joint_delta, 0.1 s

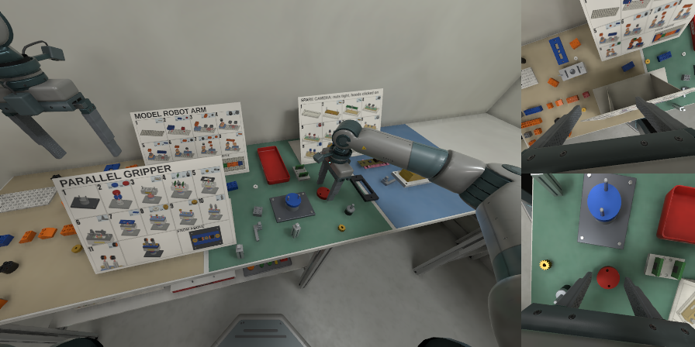R joints 71 45 -78 102 -104 91 -47, 600 -257 33, 0 0 -100, 97 23 0, 76. L joints 113 70 -90 110 -75 107 -134, 499 440 309, 0 0 -100, 6 -100 0, 128. Torso joints 723. Base. Head 0 46. Camera 136 1 607, 69 0 -72, 0 -100 0

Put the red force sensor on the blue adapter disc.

R486497494493485485498500
